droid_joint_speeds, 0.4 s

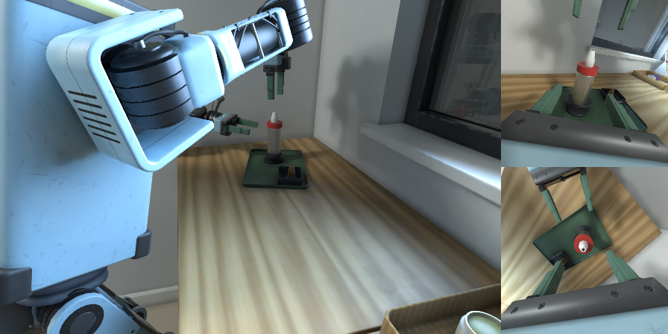R joints 123 9 -105 51 -71 91 118, 613 -98 246, 1 -1 -100, 98 22 1, 80. L joints 55 17 -39 77 106 -43 111, 586 -13 119, 30 -95 -11, -95 -30 0, 80. Torso joints 476. Base. Camera -222 -613 421, 73 54 -41, 59 -80 -1

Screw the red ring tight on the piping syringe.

done
